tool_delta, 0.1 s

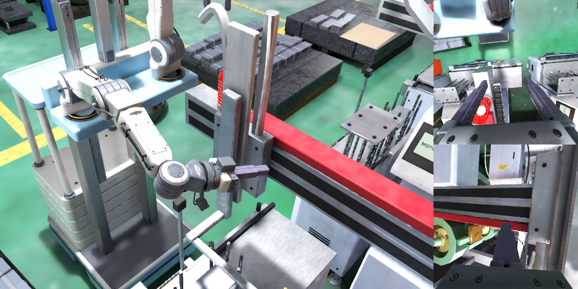R 137 658 694, 88 24 41, -42 0 91, 0. L 19 453 1192, 0 100 0, 70 0 71, 80. Camera 2006, 2 64 77, 100 -3 0

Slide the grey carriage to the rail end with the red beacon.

R494514539 L500500500
